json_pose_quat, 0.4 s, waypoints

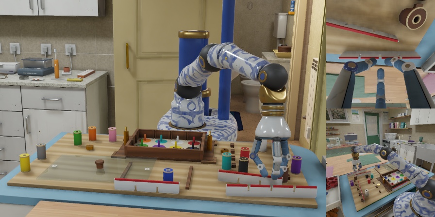R 684 286 76, 25 4 -97, 37 92 14, 22, tips 0 -19 147, 16 10 147, -16 10 147. Base. Camera 1687 154 501, -96 -15 -25, -16 99 1
{"arm": {"position": [0.684, 0.286, 0.076], "rotation": [0.121, 0.196, 0.972, 0.045], "gripper": 0.022, "thumb": [0.000, -0.019, 0.147], "index": [0.016, 0.010, 0.147], "middle": [-0.016, 0.010, 0.147]}, "base": [0.000, 0.000, 0.000]}

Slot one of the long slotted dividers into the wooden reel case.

{"arm": {"position": [0.684, 0.284, 0.052], "rotation": [0.079, 0.202, 0.976, 0.029], "gripper": 0.023, "index": [0.017, 0.010, 0.147], "middle": [-0.017, 0.009, 0.147]}}
